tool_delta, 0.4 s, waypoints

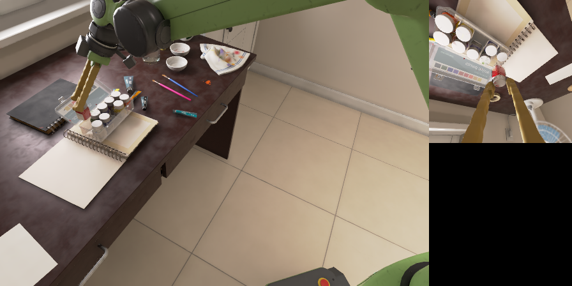R -316 487 566, -47 86 -20, 40 1 -92, 28. Camera 630, 7 74 67, 100 -9 0

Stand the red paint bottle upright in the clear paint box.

R517495525500500500490
